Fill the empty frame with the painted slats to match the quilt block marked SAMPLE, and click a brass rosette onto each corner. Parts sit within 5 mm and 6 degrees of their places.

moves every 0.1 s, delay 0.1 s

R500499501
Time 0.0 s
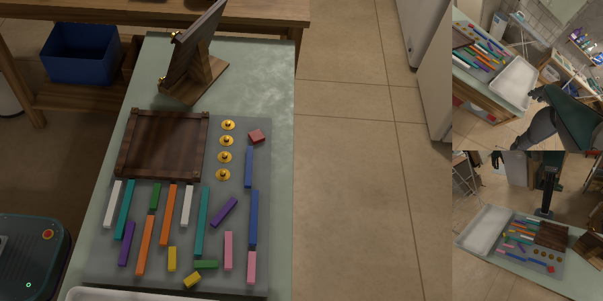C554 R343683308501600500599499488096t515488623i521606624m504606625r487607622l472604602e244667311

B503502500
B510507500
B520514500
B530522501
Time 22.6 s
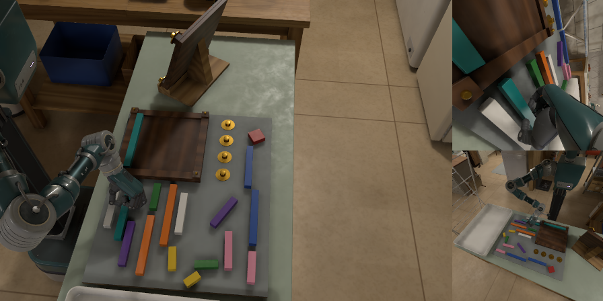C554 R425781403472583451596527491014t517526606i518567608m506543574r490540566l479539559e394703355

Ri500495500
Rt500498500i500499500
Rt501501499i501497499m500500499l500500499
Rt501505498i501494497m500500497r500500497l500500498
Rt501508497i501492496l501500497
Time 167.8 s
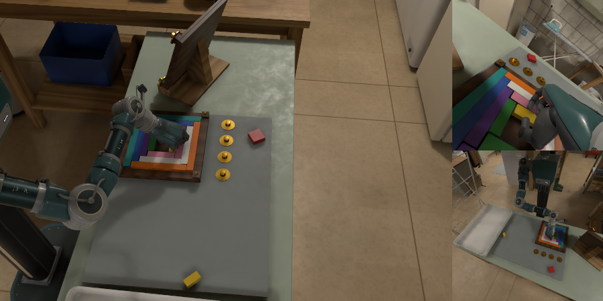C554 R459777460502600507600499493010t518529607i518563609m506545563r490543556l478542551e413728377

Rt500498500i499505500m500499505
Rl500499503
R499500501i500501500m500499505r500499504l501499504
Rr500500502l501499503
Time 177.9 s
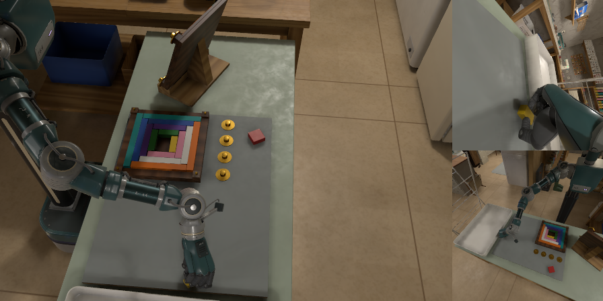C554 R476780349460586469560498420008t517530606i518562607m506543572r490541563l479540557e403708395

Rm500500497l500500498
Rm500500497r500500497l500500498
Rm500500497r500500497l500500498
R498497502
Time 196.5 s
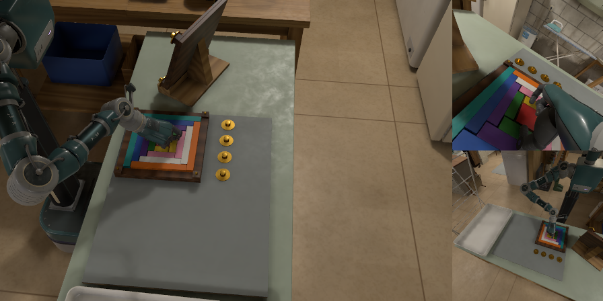C554 R450776464502599515600499494032t516515607i517578608m507545563r489543556l478542551e387710386

Rt501497500
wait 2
R498496502t500505499i499494499m500498511r501497510l501497508
R501489502499499500500t501512499i500489500
R514484502498497499500t499503499i499498499e510489501
R528484503497494500500t500505498i500496498m500501500r500500501l501500501
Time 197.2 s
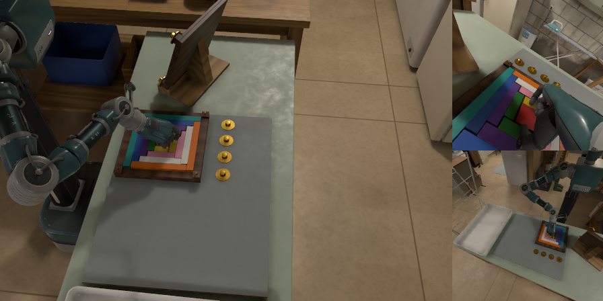C554 R451774464502599515600499495020t516521607i517570608m507543573r490540565l478539558e389708386

R542488505496493500500t500501500i500497500m500501501r500500501l500500501
R549492505495492500500
R551495505495492500500t501502500l500500501
R551497505495491500500e531491520
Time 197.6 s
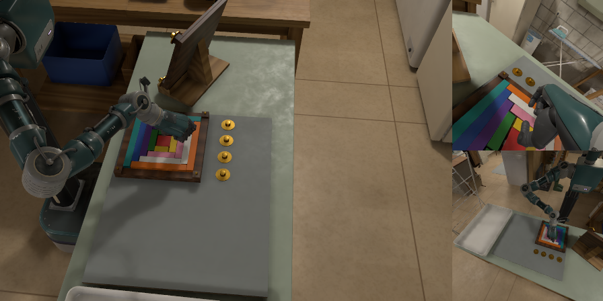C554 R468770465500600509600499505017t516523607i517568608m507544574r490540566l478539560e400705392

R551499505496491499500t501505499i501495498m500500499r500500499l501500499e531491522
R551502505496492499500t500501500i500499500m499500500r499500500l501500500e530493525
R546509505496492499500t500501500i500498499
R540515505496493499500t500500501i500502501
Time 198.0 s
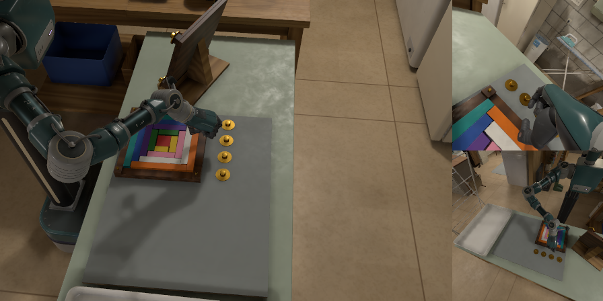C554 R489770466499600503599500517013t517526606i518565607m506544574r490540566l479539559e412702402

R530519503496494499500
R520518502497495499500
R509512501498497499500
Rm501500500
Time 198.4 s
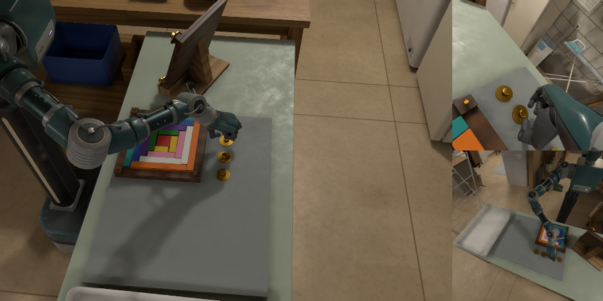C554 R501777467500600499597501525013t517527607i518566608m506544574r490540566l479539560e417705409

R500500501
hold
hold
R499509502t500505500i500495500
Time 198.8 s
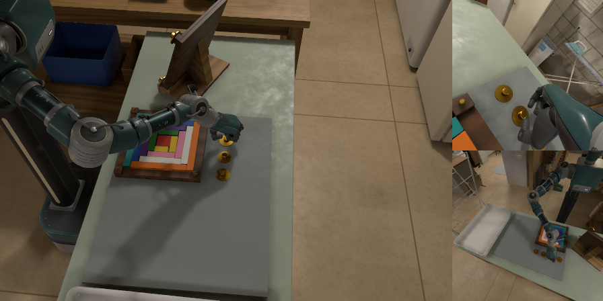C554 R502778467500600498597500526013t517527607i518566608m507544574r490540566l479539560e418705410

R499516502
R498515501i500495500
Rt500502500i500495500
R499500501t500497500i501495500
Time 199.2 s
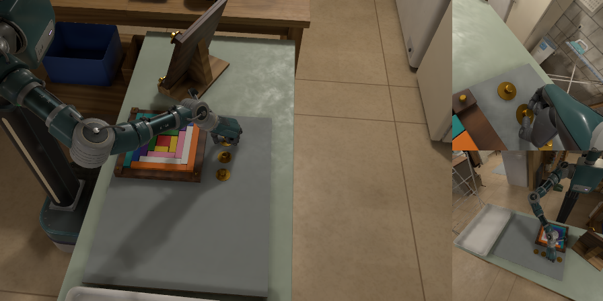C554 R501782467500600498597500526006t517531607i518561608m507544574r490540566l479539560e417707411

Rt500498499i500499499
Rt501502498i501498498m500500498r500500498l500500499
Rt501506497i501497497m500500497r501500497l500500497
Rm500500497
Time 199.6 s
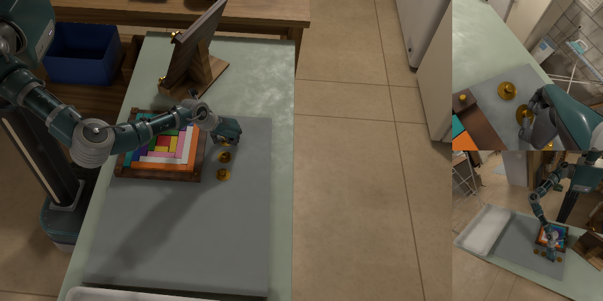C554 R501783467500600498597500526006t518531606i519560607m507544573r490540565l479539558e417707411

Rt500506498i501494498m500500497r500500497l501500497
Rm500500497r500500497l501501498
Rm500500497r500500497l501501498
Rm500500497r500500497l500500498
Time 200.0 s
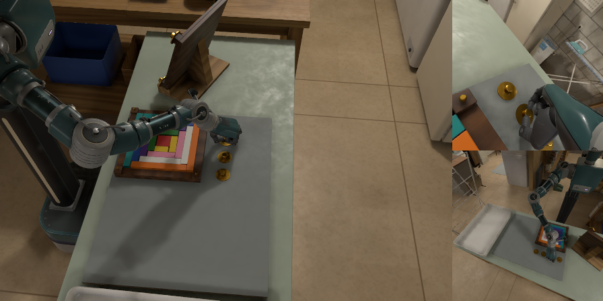C554 R501782467500600498597500526005t518532606i519560608m507544569r490540561l479540555e417707411

R499493501m500500497r500500497l500500498
R499480501e501488495
R495469506500497500500m500500497r500501498l500501498e502484493
R488465515500493500500e501482492
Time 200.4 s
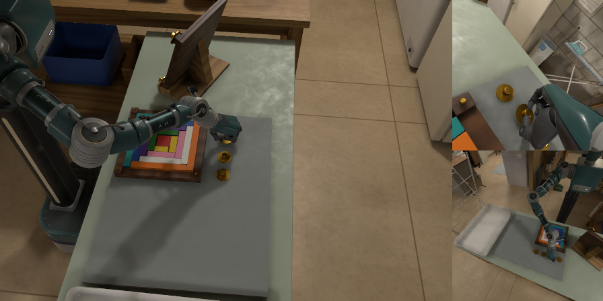C554 R501776467500600498596500527004t518533606i519560608m507544566r491540558l479540553e418704409

R479470528500489500500e502486495
R472477537500486500500t500504498i501493496m500501498r499501499l500501499
R469491540500485501500
R472503537500485501500
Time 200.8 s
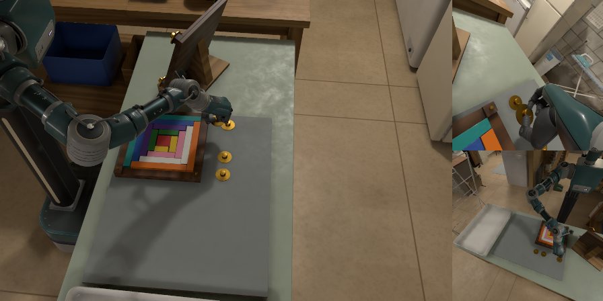C554 R492767480501600498590500543005t518533606i519560608m507545563r490541557l478542551e418700408

R477511531500487501500r500501499
R482512523500489500500
R488508515500493500500
R494504507500496500500
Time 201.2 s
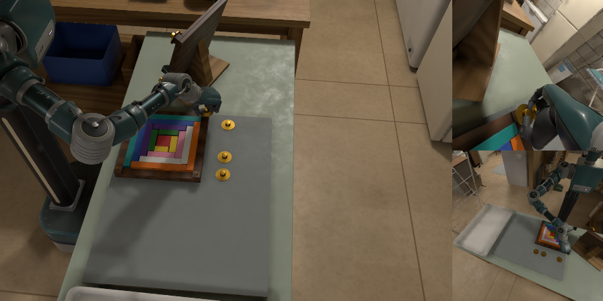C554 R484771490500600498583501556005t518533606i519560608m507545563r490542556l478542551e419702410

hold
hold
hold
R499503502501501497500
R498507502502500494500
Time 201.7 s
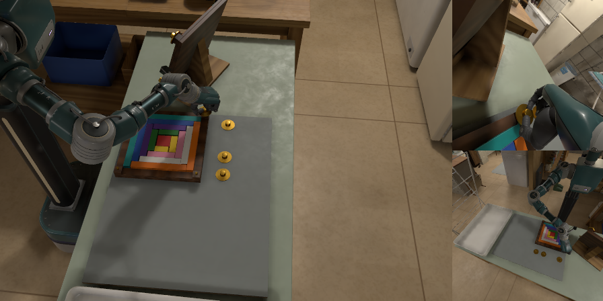C554 R484771490501600498582500558005t518533606i519560608m507545563r490542556l478542551e419703411

R497509502502500495500e495507497
R498507501
R499504502500500499500
hold
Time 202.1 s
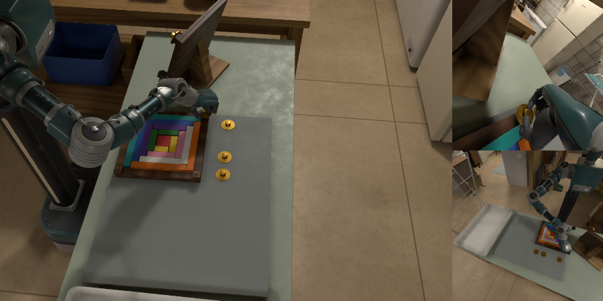C554 R484775491506600501582495557005t518533606i519560608m507545563r490542556l478542551e418705410

hold
R499503501
R499506501
R499509501
